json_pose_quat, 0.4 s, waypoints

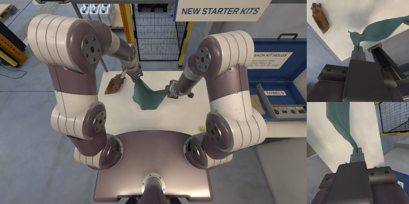R 423 -100 1193, 50 12 -86, 86 -17 48, 2. L 437 99 1275, 15 -3 -99, -65 -76 -7, 3. Base. Head 0 62. Camera 7 0 1829, 47 0 -88, 0 -100 0
{"right": {"position": [0.423, -0.100, 1.193], "rotation": [0.123, 0.727, 0.631, 0.239], "gripper": 0.002}, "left": {"position": [0.437, 0.099, 1.275], "rotation": [0.010, -0.934, 0.350, -0.076], "gripper": 0.003}, "base": [0.000, 0.000, 0.000], "head": [-0.001, 1.084]}

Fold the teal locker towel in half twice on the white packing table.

{"right": {"position": [0.424, -0.103, 1.205], "rotation": [0.102, 0.726, 0.655, 0.186], "gripper": 0.000}, "left": {"position": [0.435, 0.105, 1.266], "rotation": [0.020, -0.885, 0.460, -0.072], "gripper": 0.000}}
